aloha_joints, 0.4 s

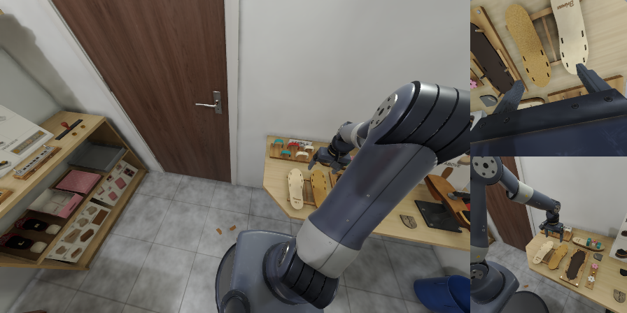R joints 21 36 91 0 53 -19, 468 -158 157, 0 1 -100, 4 100 1, 95. Torso joints 541. Base. Camera 15 166 760, 60 10 -79, 17 -99 0
[0.373, 0.627, 1.596, 0.007, 0.924, -0.336, 0.86, 0.541, 0.000, 0.000, 0.000]

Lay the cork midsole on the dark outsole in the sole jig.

[0.437, 0.824, 1.490, -0.003, 0.831, -0.385, 0.86, 0.541, 0.000, 0.000, 0.000]
